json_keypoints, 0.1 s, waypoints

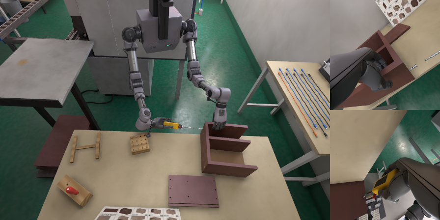R 586 -77 847, 40 92 0, -59 26 -77, 35, tips 14 23 124, 23 72 125, 5 73 125, -13 73 122, -32 67 109. L 692 185 916, 0 0 -100, -92 39 0, 36, tips 15 -21 124, 23 -72 125, 5 -72 125, -13 -73 122, -34 -74 110. Base. Camera 1161 -343 1855, -57 21 -79, 30 95 3
{"right": {"points": [538.6, -187.1, 846.2, 602.2, -83.9, 867.9, 570.0, -69.8, 825.6], "thumb": [14.2, 22.5, 124.0], "index": [22.8, 72.2, 125.2], "middle": [5.0, 72.9, 125.4], "ring": [-13.1, 72.7, 121.8], "little": [-32.3, 67.1, 109.0]}, "left": {"points": [692.8, 185.2, 1035.7, 666.6, 196.2, 915.8, 718.2, 174.2, 915.6], "thumb": [14.9, -21.2, 124.4], "index": [22.8, -72.5, 125.1], "middle": [5.0, -72.0, 125.3], "ring": [-13.1, -73.1, 121.8], "little": [-33.6, -73.7, 109.6]}, "base": [0.0, 0.0, 0.000]}

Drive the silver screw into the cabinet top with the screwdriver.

{"right": {"points": [538.8, -188.3, 848.0, 597.2, -82.6, 863.3, 573.6, -72.8, 832.3], "thumb": [23.2, 77.6, 92.8], "index": [19.8, 39.2, 112.2], "middle": [5.0, 52.7, 118.4], "ring": [-12.0, 64.2, 119.5], "little": [-32.5, 66.9, 109.0]}, "left": {"points": [693.1, 184.4, 997.8, 667.9, 195.1, 877.8, 718.2, 173.7, 877.7], "thumb": [15.1, -21.7, 124.6], "index": [22.6, -72.1, 125.9], "middle": [5.0, -72.0, 125.4], "ring": [-13.5, -72.9, 121.8], "little": [-34.0, -73.4, 109.6]}, "base": [-0.1, 0.3, 0.000]}
